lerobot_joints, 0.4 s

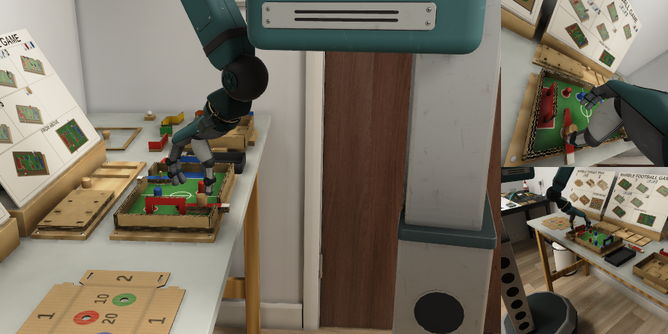R joints 24 76 138 -72 0, 334 -108 73, 3 -1 -100, 91 -42 3, 61, tips 15 8 124, 24 84 125, 6 84 125. Torso joints 844. Base. Camera -63 850 463, 27 -90 -33, -96 -28 -2
{"j1.pos": 24.5, "j2.pos": 75.7, "j3.pos": 137.6, "j4.pos": -71.9, "j5.pos": 0.5, "grip.pos": 63, "thumb_x.pos": 14.9, "thumb_y.pos": 8.1, "thumb_z.pos": 124.3, "index_x.pos": 24.0, "index_y.pos": 84.0, "index_z.pos": 125.3, "middle_x.pos": 6.4, "middle_y.pos": 83.8, "middle_z.pos": 125.3, "t1.pos": 844.3, "forward.pos": 0.0, "left.pos": 0.0, "turn_left.pos": 0.0}

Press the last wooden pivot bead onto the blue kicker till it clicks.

{"j1.pos": 22.3, "j2.pos": 68.3, "j3.pos": 127.7, "j4.pos": -54.0, "j5.pos": 0.5, "grip.pos": 65, "thumb_x.pos": 14.8, "thumb_y.pos": 8.4, "thumb_z.pos": 124.4, "index_x.pos": 23.9, "index_y.pos": 85.5, "index_z.pos": 125.2, "middle_x.pos": 6.4, "middle_y.pos": 85.2, "middle_z.pos": 125.1, "t1.pos": 844.2, "forward.pos": 0.1, "left.pos": 0.0, "turn_left.pos": 0.0}
